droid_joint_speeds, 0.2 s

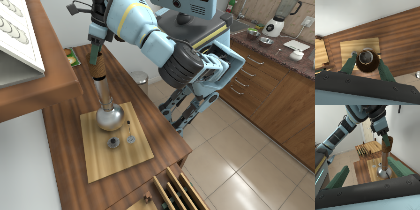R joints 94 32 -24 121 -79 74 -4, 414 -55 437, 11 94 -32, 99 -9 7, 110. L joints 143 27 -81 89 92 -102 -137, 551 126 405, 39 2 -92, -30 -94 -15, 58. Torso joints 405. Base. Camera 548 673 713, -29 -60 -75, -92 39 5

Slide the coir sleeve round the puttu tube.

[0.00, 0.00, 0.00, 0.00, 0.00, 0.00, 0.00, 0.00, -0.03, 0.03, 0.00, 0.06, -0.01, 0.02, 0.03, 0.57, 0.000, 0.000, 0.000, 0.00]
